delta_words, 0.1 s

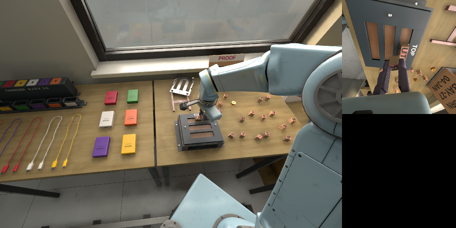R 136 500 345, 0 100 1, -44 0 90, 18. Base. Camera 628, 0 82 57, 100 0 0

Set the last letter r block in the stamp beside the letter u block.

R left 22 away 13 cw 15 close 5 B500500500
